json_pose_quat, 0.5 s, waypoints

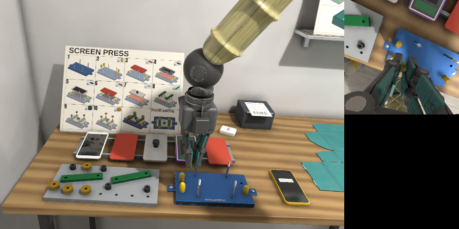R 649 -115 114, 0 0 -100, -39 -92 0, 10. Base. Camera 172 249 533, 76 -47 -46, -49 -87 7
{"arm": {"position": [0.649, -0.115, 0.114], "rotation": [0.002, -0.980, 0.197, 0.003], "gripper": 0.010}, "base": [0.000, 0.000, 0.000]}

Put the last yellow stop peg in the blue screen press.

{"arm": {"position": [0.605, -0.241, 0.098], "rotation": [-0.001, -0.969, 0.248, 0.003], "gripper": 0.007}}
